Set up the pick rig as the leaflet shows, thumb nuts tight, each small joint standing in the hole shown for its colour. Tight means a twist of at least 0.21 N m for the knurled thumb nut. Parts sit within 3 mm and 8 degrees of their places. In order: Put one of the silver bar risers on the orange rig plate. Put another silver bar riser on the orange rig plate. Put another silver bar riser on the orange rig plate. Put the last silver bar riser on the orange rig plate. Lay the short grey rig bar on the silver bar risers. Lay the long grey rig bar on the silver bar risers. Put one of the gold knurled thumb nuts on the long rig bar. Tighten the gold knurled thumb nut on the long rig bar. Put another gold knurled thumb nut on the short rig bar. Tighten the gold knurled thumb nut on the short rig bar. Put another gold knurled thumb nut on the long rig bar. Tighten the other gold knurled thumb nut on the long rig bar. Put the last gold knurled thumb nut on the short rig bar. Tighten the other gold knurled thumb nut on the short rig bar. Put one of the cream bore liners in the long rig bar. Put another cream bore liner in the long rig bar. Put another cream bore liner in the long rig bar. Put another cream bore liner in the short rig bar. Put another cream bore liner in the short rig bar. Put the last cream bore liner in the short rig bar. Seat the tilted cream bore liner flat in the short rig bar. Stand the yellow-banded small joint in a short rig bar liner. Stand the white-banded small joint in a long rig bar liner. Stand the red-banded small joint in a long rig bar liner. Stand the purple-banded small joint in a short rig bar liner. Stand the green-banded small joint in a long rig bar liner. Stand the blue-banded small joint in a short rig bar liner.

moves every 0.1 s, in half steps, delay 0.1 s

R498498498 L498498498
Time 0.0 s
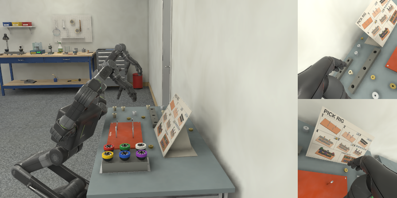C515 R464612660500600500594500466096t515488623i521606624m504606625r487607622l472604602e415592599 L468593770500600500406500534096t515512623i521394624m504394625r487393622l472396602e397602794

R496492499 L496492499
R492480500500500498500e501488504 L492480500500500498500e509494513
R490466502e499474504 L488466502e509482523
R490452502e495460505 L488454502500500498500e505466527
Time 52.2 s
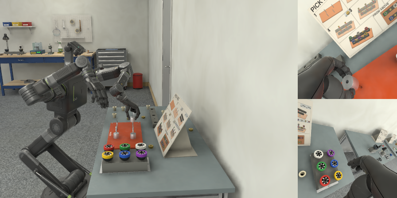C515 R436598587500600500572500430096t515488623i521606624m504606625r487607622l472604602e350585587 L471659692500600500400500492027t514475624i524433626m506434625r490457556l478458551e456585765

L498554502
L498544502
L498526502t503483495i498511497m500507497
L498512502t501494499i499504499m500503499
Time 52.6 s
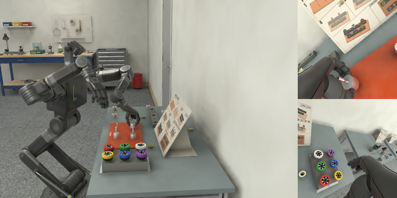C515 R436598587500600500572500430096t515488623i521606624m504606625r487607622l472604602e349585587 L471668692500600500400500492027t514475624i524433626m506433625r490457556l478458551e457590763

L498506502t500501500i500499500m500499500
Li500499500
Lt500501500i500498500m500498500
Lt500502500i500498500m500497500
Lt500505500i500493500m500493500r500501501l500501501
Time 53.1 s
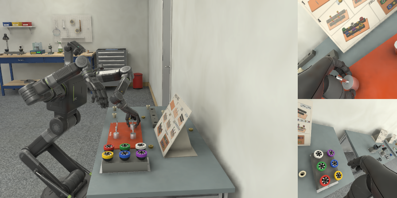C515 R436598587500600500572500430096t515488623i521606624m504606625r487607622l472604602e349585587 L471669692500600500400500492032t514478624i524430626m506431626r490457556l478458551e457591763

Lt500509500i500491500m500490500r500501502l500501504
Lt500506500m500493500r500502506l500501503
L498498502r500501504l501501506
L498496502t501500500r500503504l501501504
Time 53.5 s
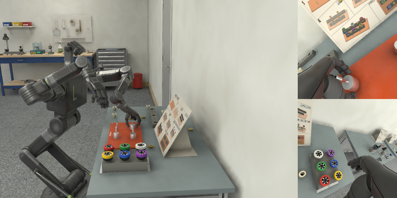C515 R436598587500600500572500430096t515488623i521606624m504606625r487607622l472604602e349585587 L471669692500600500400500492048t514485624i524422626m506422626r490459560l478460554e457591763

L498488502r500502503l501501504
L498474502r500501503
L498452502
L498432502t500502500i500498500m500497500l500500501e494460511
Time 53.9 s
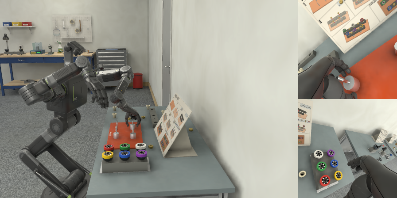C515 R436598587500600500572500430096t515488623i521606624m504606625r487607622l472604602e349585587 L471666692500600500400500492048t515485624i524421626m506422626r490461564l479461559e457588764

L500410508500496500500t500503500r500499501e489442514
L500404520500492500500r500499501
L499430555500484500500r500499501
L496478593500476502500
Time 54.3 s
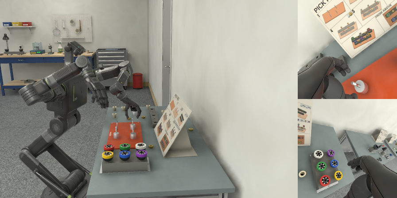C515 R436598587500600500572500430096t515488623i521606624m504606625r487607622l472604602e350585587 L471650693501600500401501489053t515487624i524419626m506419626r490460565l478461560e455579767

L498508613500472502500r500500501e500500582
L499518616500472500500e496502582
L497520617500472500500e492506583
L496518615500474500500e487506586
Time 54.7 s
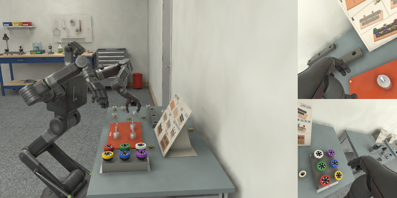C515 R436599587500600500572501430096t515488623i521606624m504606625r487607622l472604602e350586587 L470649714500600500404500472054t515488624i524419626m506419626r490460566l478461560e454578783

L494520613500474500500
L496520615502472500500
L499518616502472502500
L497520617502472502500e465516593
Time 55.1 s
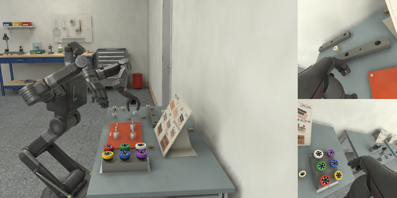C515 R436598587500600500572500430096t515488623i521606624m504606625r487607622l472604602e350586587 L470653737501600499411500454054t515488624i524419626m506419626r490460566l478461560e451581801

L497520617500472500500e457520592
L496518611500474500500e452520587
L495516599500478500500
L498512582502480500500
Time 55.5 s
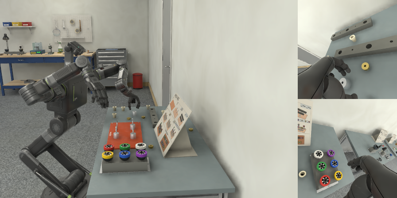C515 R436598587500600500572500430096t515488623i521606624m504606625r487607622l472604602e350586587 L469658761500600499422499438054t515488624i524419626m506419626r490460566l478461560e442585820

L499508557502486500500
L499506535502492500500
L497502515500496500500
L499500504
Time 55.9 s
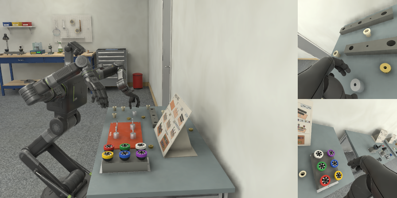C515 R436598587500600500572500430096t515488623i521606624m504606625r487607622l472604602e350586587 L469660774500600500429500430054t515488624i524419626m506419626r490460566l478461560e435589830

hold
hold
hold
hold
L498504502
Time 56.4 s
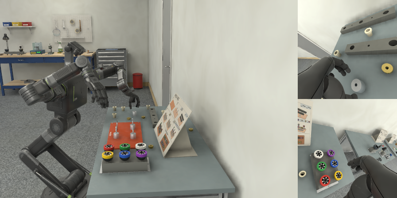C515 R436598587500600500572500430096t515488623i521606624m504606625r487607622l472604602e350586587 L469660774500600500429500429054t515488624i524419626m506419626r490460566l478461560e435590830

L498512502
L500524500
L500536500502500500500
L500540500e515510485
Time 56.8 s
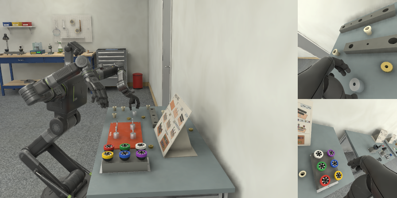C515 R436598587500600500572500430096t515488623i521606624m504606625r487607622l472604602e350586587 L469665774500600500429500429054t515488624i524419626m506419626r490460566l478461560e436591829

L498540502t500497500i500504500m500503500e512510487
L498530502t500491500i500509500m500509500
L498520502t500488500i500513500m500512500
Lt500489500i500513500m500513500
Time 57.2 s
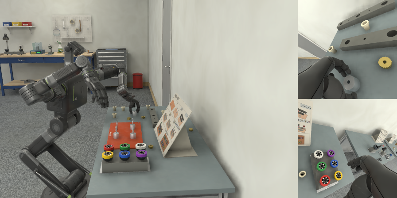C515 R436598587500600500572500430096t515488623i521606624m504606625r487607622l472604602e350586587 L469672774500600501430500429038t515481624i524428626m506427626r490460566l478461560e438593827

Lt500490500i500507500m500506500
Lt500502500i499502499m500505500
Lt501493498i499506498m500503498r500500499l501500499
Lt502484496i498511497m500507497r500500497l501500497
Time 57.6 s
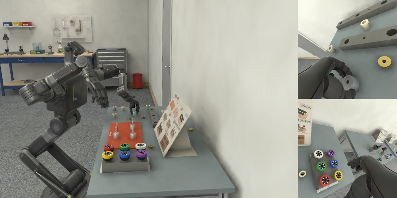C515 R436598587500600500572500430096t515488623i521606624m504606625r487607622l472604602e350586587 L469672774500600501429500429030t515479625i524433626m506433626r490460566l479461560e438593827

Lt502482496i499509498
Lt501482496i499510498m500507498r500500497l501500497
L498490500t501483496r500500497l501500497
L498478500498500498500
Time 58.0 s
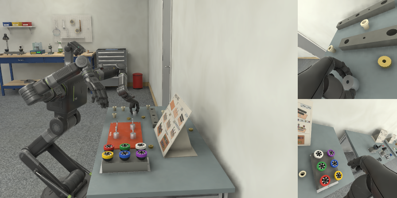C515 R436598587500600500572500430096t515488623i521606624m504606625r487607622l472604602e350586587 L469672774500600501429500429028t515476624i525434626m506434625r490460563l479461556e438593827

L500456498i498510497r500500497l500500498
L499438494500502500500r500500497l500500498
L494420481t503481495i498511497m500508497l500500498e497464495
L487414464500502500500t503479494i498512496m500509496r500499498l500499498e506454480
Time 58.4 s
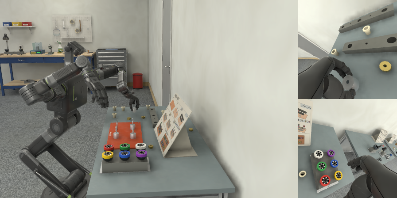C515 R436598587500600500572500430096t515488623i521606624m504606625r487607622l472604602e349586587 L469660773500600500429500430028t514476624i525434626m506434625r490460559l479461553e436589829

L482422440500502500500t503477493i497513496m500510496e524450456
L476442419t503477493e541454431
L475464405500504502500r499499499l500499499e550462404
L471482398e552470392
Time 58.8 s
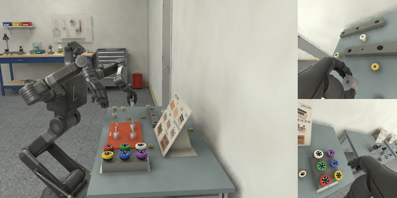C515 R436598587500600500572500430096t515488623i521606624m504606625r487607622l472604602e350586587 L465648760501600500428500430027t515476624i524434626m506434625r490460558l479460552e441582820

L469494396500504500500e544466383
L469498396r500498499l500499499e532460375
L470498398498502500500e521466380
L470496398498502500500e511470382
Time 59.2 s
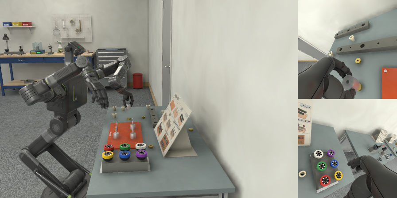C515 R436598587500600500572500430096t515488623i521606624m504606625r487607622l472604602e350586587 L458647735501600500426501432027t515476624i524434626m506434625r490458556l478458551e451572790

L470498398498504500500e501472382
L470498398e495482385
L470498398e492496389
L470498398498504500500e490506396
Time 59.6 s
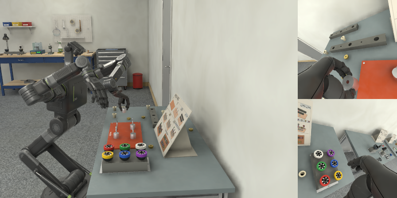C515 R436598587500600500572500430096t515488623i521606624m504606625r487607622l472604602e350586587 L453647716500600500425500433027t515476624i524434626m506434625r490457556l478458551e451569771

L470498400e484510399
L471498404500504500500e481514406
L473498418e488532421
L479498433498502500500e499550441
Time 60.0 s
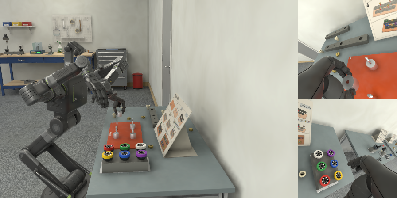C515 R436598587500600500572500430096t515488623i521606624m504606625r487607622l472604602e350586587 L447647695500600501424501435027t515476624i524434626m506434625r490457556l478458551e448571750

L487500456e502548461
L491500475e502530477
L494500491e500514488
L498496498e499504494
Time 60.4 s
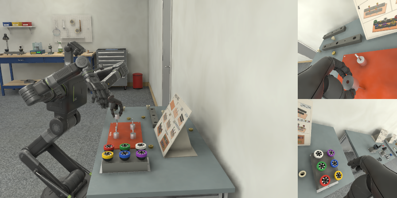C515 R436598587500600500572500430096t515488623i521606624m504606625r487607622l472604602e350586587 L444648686500600500424500435027t515476624i524434626m506434625r490457556l478458551e448579741

hold
hold
hold
L499502504
L497506507e506520499
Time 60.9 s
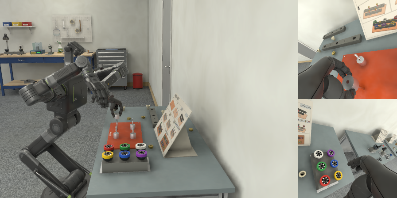C515 R436598587500600500572500430096t515488623i521606624m504606625r487607622l472604602e350586587 L444648686500600500424500436027t515476624i524434626m506434625r490457556l478458551e448580741

L497508507e508526500
L499508504e505524497
L500504502e504518497
L498506502e501512496
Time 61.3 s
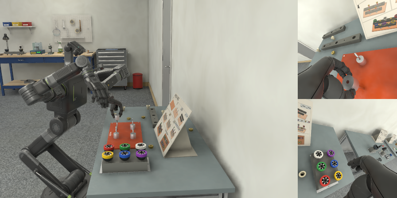C515 R436598587500600500572500430096t515488623i521606624m504606625r487607622l472604602e350585587 L444650686500600500424500436027t515476624i524434626m506434625r490457556l478458551e450584742

L498506502
L498506502
hold
hold
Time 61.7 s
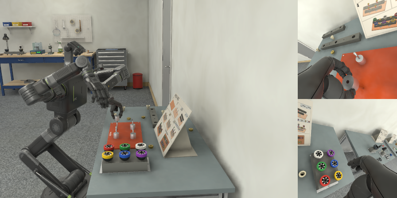C515 R436598587500600500572500430096t515488623i521606624m504606625r487607622l472604602e350585587 L444651686500600500424500435027t515476624i524434626m506434625r490457556l478458551e450585741

hold
hold
L498506502
L498518502e505528497
L498536502e509552496
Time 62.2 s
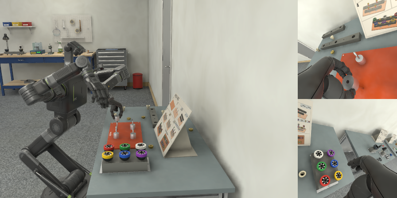C515 R436598587500600500572500430096t515488623i521606624m504606625r487607622l472604602e350586587 L444652686500600500424500436027t515476624i524434626m506434625r490457556l478458551e450587741

L498552502e509568496
L498558502e505568493
L498556502e503568495
L498544500e502558498
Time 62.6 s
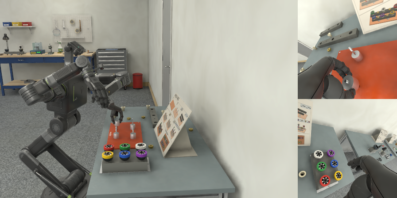C515 R436598587500600500572500430096t515488623i521606624m504606625r487607622l472604602e350586587 L444663686500600500424500435027t515476624i524434626m506434625r490457556l478458551e452601741

L498528500t501483495i499511497m500507497e500540498
L498514502t500494499i500504499m500502499e498520498
L498506502t501501500i500499500m500499500
Lt501501500i499498500
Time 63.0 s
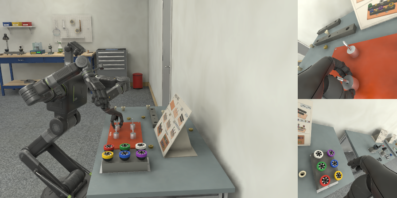C515 R436598587500600500572500430096t515488623i521606624m504606625r487607622l472604602e350585587 L444669686500600500424500435028t514477624i525433626m506433625r490457556l478458551e452607741

Lt501502500i499498500m500499500
Lt500502500i499498500m500498500
Lt500505500i500493500m500494500r500501501l500501501
L498498502t500508500i500490499m500489499r500503503
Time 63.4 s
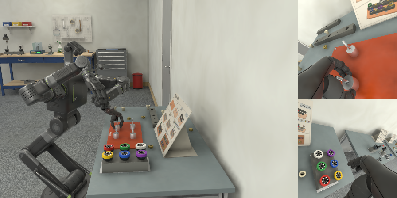C515 R436598587500600500572500430096t515488623i521606624m504606625r487607622l472604602e350585587 L444669686500600500424500436033t515479624i524430626m506431625r490457556l478458551e452607741

Lt500505500i500492499m500491500r500502506l501502505
Li500497500m500496500r500500505l501501504
L498496502r500500504l501501506
L498488502
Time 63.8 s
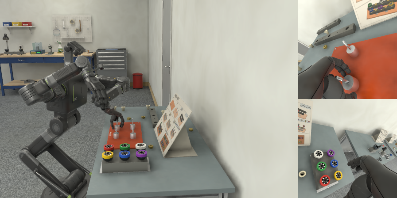C515 R436598587500600500572500430096t515488623i521606624m504606625r487607622l472604602e350585587 L444669686500600500424500436048t515485624i524421625m506421625r490460561l479460555e452607741

L498474502502500500500r500500502l500501504
L500450502r500500502l500500502e499462496
L500430502t500503500i500497499m501497500r500500502e498438498
L503408505500502500500t500506500i500494499m501494500r500500502e497418507
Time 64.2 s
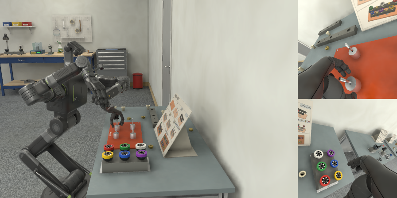C515 R436598587500600500572500430096t515488623i521606624m504606625r487607622l472604602e350586587 L444662686500600501424501435048t515485624i524422626m506422625r490460564l478461559e452599741

L511404514500504500500t500505500i500495500e496408519
L536434540500508500500m500497500e502410549
L562470565500512500500e509428578
L575498581500512500500e519468596
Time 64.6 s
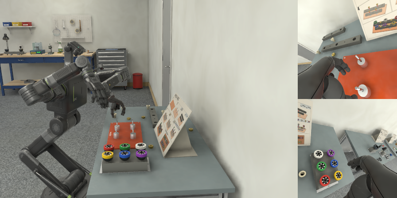C515 R435598587500600500572500430096t515488623i521606624m504606625r487607622l472604602e350585587 L448647689501600500422501438058t515490624i524416625m507416625r490460566l479461560e452585746

L580506582500512500500e519494596
L580512582500514500500e516504601
L579508580500514500500e508500602
L577510581500512500500e503506597
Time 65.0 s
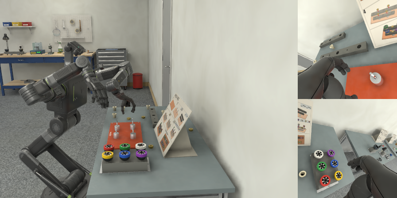C515 R436598587500600500572500430096t515488623i521606624m504606625r487607622l472604602e350585587 L464648706500600500416500446059t515490624i524416626m506416625r490460566l479461560e455581767

L578510582500512498500e496506595
L580512584500512498500
L580508582500512498500
L578512582500512500500
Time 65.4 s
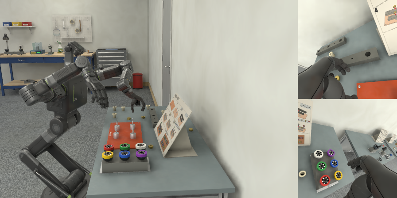C515 R436598587500600500572500430096t515488623i521606624m504606625r487607622l472604602e350586587 L481651722500600500411500454059t515490624i524416626m506416625r490460566l479461560e455583787

L577512581500514500500e481514577
L580512582500514500500e479510567
L580510582500512498500
L578510582500512498500
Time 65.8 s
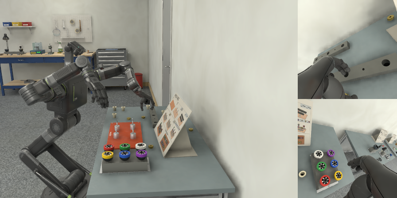C515 R436598587500600500572500430096t515488623i521606624m504606625r487607622l472604602e349586587 L499654741500600500407500463059t515490624i524416626m506416625r490460566l479461560e450586807

L578510582500512498500
L580510582500512498500
L579510580500512498500e485512529
L579510580500512498500
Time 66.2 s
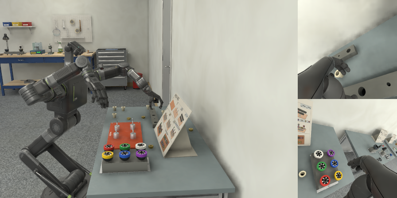C515 R436598587500600500572500430096t515488623i521606624m504606625r487607622l472604602e349586587 L514656756500600500404500471059t515490624i524416626m506416625r490460566l479461560e447590814

L579510580500514498500
L577512581500514500500
L579510580500512500500
L579510578500512498500
